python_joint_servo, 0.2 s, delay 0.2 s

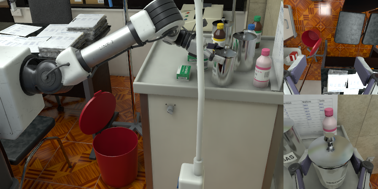R joints 151 58 100 -129 -91 -53, 445 -752 1193, -8 -94 -33, -100 9 0, 75. L joints 155 0 84 0 -71 0, 563 247 1310, 0 0 -100, 0 100 0, 96. Torso joints 759. Camera -710 -747 1740, 81 23 -53, 24 -97 -6
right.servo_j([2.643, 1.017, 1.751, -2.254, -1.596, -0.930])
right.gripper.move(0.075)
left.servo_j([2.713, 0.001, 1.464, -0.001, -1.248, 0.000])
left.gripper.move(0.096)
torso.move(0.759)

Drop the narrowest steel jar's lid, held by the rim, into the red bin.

right.servo_j([2.665, 1.025, 1.740, -2.213, -1.566, -0.963])
right.gripper.move(0.050)
left.servo_j([2.712, 0.000, 1.462, 0.000, -1.249, 0.000])
